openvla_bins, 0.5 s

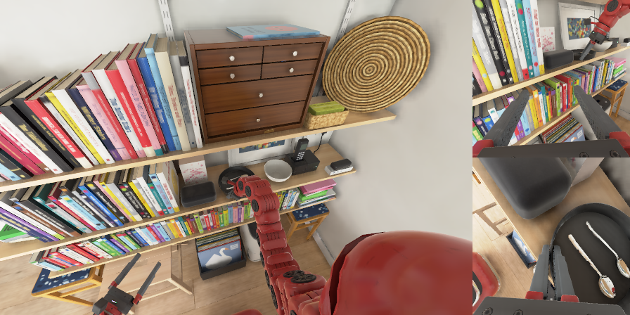R -35 193 870, -37 38 85, 42 -75 52, 6. L -323 378 621, 33 -54 78, 95 21 -25, 80. Camera 760, 0 -72 -69

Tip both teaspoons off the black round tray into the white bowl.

128 119 118 127 129 132 0 128 128 128 128 128 128 255
